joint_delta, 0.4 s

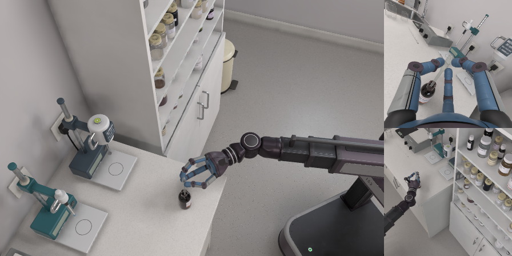R joints 32 61 66 85 -37 4, 774 -285 1090, 100 7 -5, 7 -100 -1, 16, tips 0 -17 146, 13 9 145, -13 8 145. Torso joints 622. Camera 966 213 2139, -23 -52 -82, -91 42 -1

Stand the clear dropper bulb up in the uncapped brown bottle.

R500500500516501486485t500504499i498498499m501497500 T455
